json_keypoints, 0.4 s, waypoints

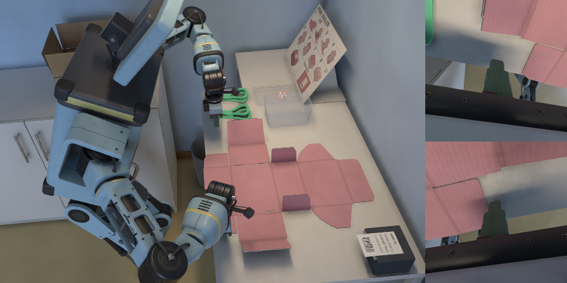R 371 -229 23, 1 1 -100, 11 -99 -1, 0. L 333 246 90, 2 0 -100, 12 -99 1, 0. Base. Camera 429 -1000 1172, -7 72 -69, 100 4 -5
{"right": {"points": [369.7, -229.9, 143.4, 369.7, -218.8, 23.5, 371.8, -238.7, 23.3]}, "left": {"points": [330.9, 247.0, 209.8, 333.9, 236.5, 89.9, 331.5, 256.4, 89.8]}, "base": [0.0, 0.0, 0.000]}

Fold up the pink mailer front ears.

{"right": {"points": [370.1, -230.6, 128.2, 369.4, -218.4, 8.4, 371.7, -238.5, 8.0]}, "left": {"points": [330.9, 158.9, 173.3, 333.8, 146.8, 53.6, 331.3, 166.9, 53.2]}, "base": [0.1, 0.0, 0.000]}
